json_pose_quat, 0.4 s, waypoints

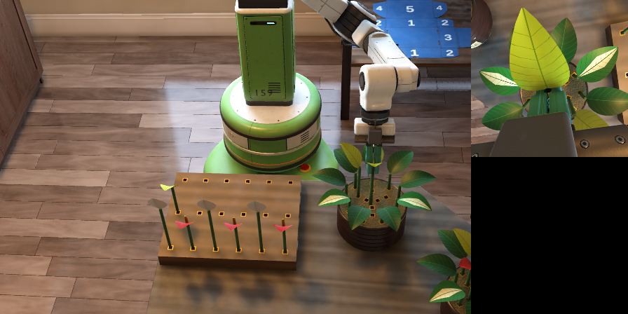R 811 346 1028, 40 0 -92, -1 -100 0, 7. Base. Camera 2089 247 2351, -70 -13 -71, -11 99 -8
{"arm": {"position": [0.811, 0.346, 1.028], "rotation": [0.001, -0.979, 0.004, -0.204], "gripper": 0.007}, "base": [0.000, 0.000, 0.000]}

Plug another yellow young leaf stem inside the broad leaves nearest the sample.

{"arm": {"position": [0.812, 0.353, 1.010], "rotation": [0.003, -0.979, 0.004, -0.204], "gripper": 0.000}}
